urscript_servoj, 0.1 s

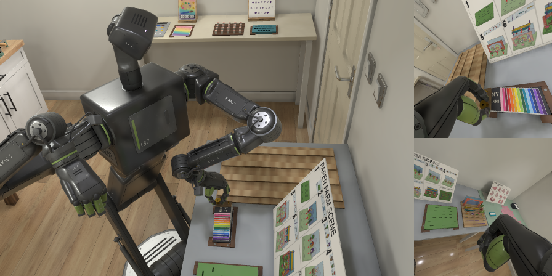R joints 120 86 -69 136 100 -100 51, 302 -309 420, 0 0 -100, 100 0 0, 0, tips 21 44 80, 18 46 124, 6 44 74, -10 40 66, -22 38 60. L joints 85 4 -124 128 74 -103 -163, 253 100 70, 1 0 -100, -40 -92 -1, 14, tips 15 -32 124, 23 -58 125, 6 -65 127, -10 -43 56, -22 -42 50. Torso joints 469. Base. Camera 914 -488 1069, -59 51 -63, 69 72 -7
servoj([2.0994, 1.4931, -1.2054, 2.3781, 1.7455, -1.7491, 0.8979]) # right
rq_move(255) # right
set_thumb([0.021, 0.044, 0.080]) # right
set_index([0.018, 0.046, 0.124]) # right
set_middle([0.006, 0.044, 0.074]) # right
set_ring([-0.010, 0.040, 0.066]) # right
set_little([-0.022, 0.038, 0.060]) # right
servoj([1.4847, 0.0648, -2.1671, 2.2293, 1.2847, -1.7934, -2.8468]) # left
rq_move(217) # left
set_thumb([0.015, -0.032, 0.124]) # left
set_index([0.023, -0.058, 0.125]) # left
set_middle([0.006, -0.065, 0.127]) # left
set_ring([-0.010, -0.043, 0.056]) # left
set_little([-0.022, -0.042, 0.050]) # left
set_torso([0.469])
set_base([0.000, 0.000, 0.0000])

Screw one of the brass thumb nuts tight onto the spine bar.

servoj([2.0993, 1.4921, -1.2056, 2.3780, 1.7451, -1.7492, 0.8986]) # right
set_index([0.017, 0.048, 0.124]) # right
set_ring([-0.010, 0.040, 0.067]) # right
servoj([1.4367, 0.1319, -2.0670, 2.1140, 1.4641, -1.7919, -2.6469]) # left
rq_move(201) # left
set_thumb([0.014, -0.030, 0.124]) # left
set_index([0.023, -0.062, 0.124]) # left
set_middle([0.006, -0.068, 0.126]) # left
set_ring([-0.010, -0.042, 0.056]) # left
set_base([0.000, 0.000, -0.0002])
